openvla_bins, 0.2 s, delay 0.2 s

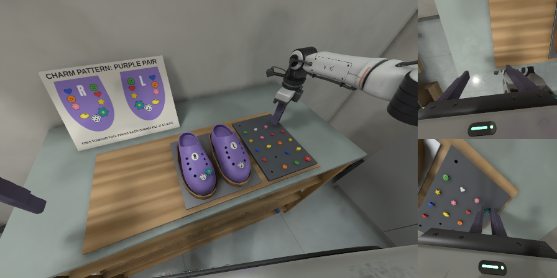R 295 -84 678, 1 64 77, 65 -59 48, 19. L -390 145 286, 0 65 76, 94 -26 22, 110. Base. Head -7 49. Camera 1333, 0 -65 -76

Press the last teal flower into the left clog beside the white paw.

107 138 102 136 130 124 36 128 128 128 128 128 128 219 128 128 128 128 128
